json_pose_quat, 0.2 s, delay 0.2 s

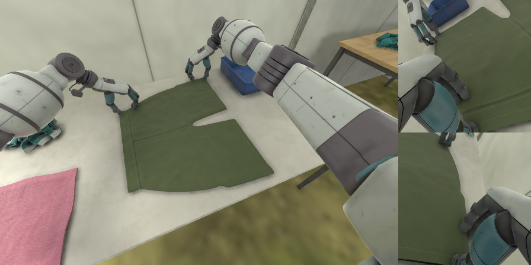R 968 -297 26, 0 0 -100, 25 97 0, 46, tips 22 25 153, 30 91 155, 6 91 155. L 846 100 27, 0 0 -100, -20 98 0, 46, tips 21 -25 153, 30 -91 154, 6 -91 155. Base. Head -20 52. Camera 221 -26 536, 58 -21 -78, -34 -94 0
{"right": {"position": [0.968, -0.297, 0.026], "rotation": [0.000, 0.124, 0.992, -0.002], "gripper": 0.046, "thumb": [0.022, 0.025, 0.153], "index": [0.030, 0.091, 0.155], "middle": [0.006, 0.091, 0.155]}, "left": {"position": [0.846, 0.100, 0.027], "rotation": [0.000, 0.099, -0.995, 0.002], "gripper": 0.046, "thumb": [0.021, -0.025, 0.153], "index": [0.030, -0.091, 0.154], "middle": [0.006, -0.091, 0.155]}, "base": [0.000, 0.000, 0.000], "head": [-0.350, 0.901]}

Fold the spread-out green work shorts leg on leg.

{"right": {"position": [0.968, -0.297, 0.020], "middle": [0.006, 0.091, 0.154]}, "left": {"position": [0.846, 0.099, 0.021], "thumb": [0.021, -0.024, 0.154], "index": [0.030, -0.092, 0.154]}}
